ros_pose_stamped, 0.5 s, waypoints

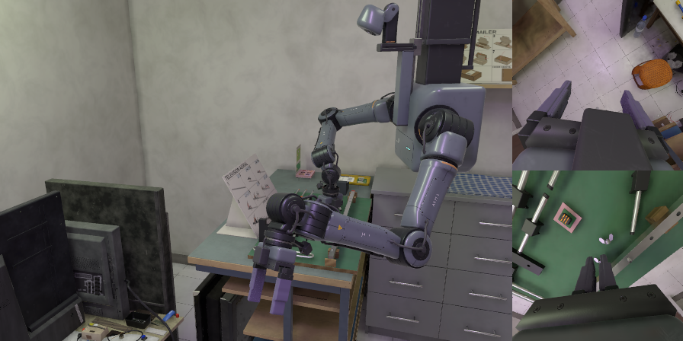R 308 -196 77, 0 0 -100, -81 -58 0, 12. L 524 622 243, 21 42 -88, 53 -81 -26, 94. Base. Camera 473 1400 769, 8 -96 -28, -100 -8 -2
right_pose: {position: {x: 0.3077, y: -0.1961, z: 0.0772}, orientation: {x: 0.890, y: -0.456, z: 0.002, w: 0.001}}
right_gripper: {position: 0.0120}
left_pose: {position: {x: 0.5243, y: 0.6220, z: 0.2426}, orientation: {x: -0.937, y: -0.250, z: -0.159, w: 0.183}}
left_gripper: {position: 0.0940}
base: {forward: 0.0000, left: 0.0000, turn_left: 0.000}

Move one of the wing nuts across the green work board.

right_pose: {position: {x: 0.2872, y: -0.2187, z: 0.0731}, orientation: {x: 0.853, y: -0.523, z: 0.002, w: 0.000}}
left_pose: {position: {x: 0.5242, y: 0.6218, z: 0.2430}, orientation: {x: -0.937, y: -0.250, z: -0.159, w: 0.184}}
base: {forward: -0.0001, left: 0.0000, turn_left: 0.000}
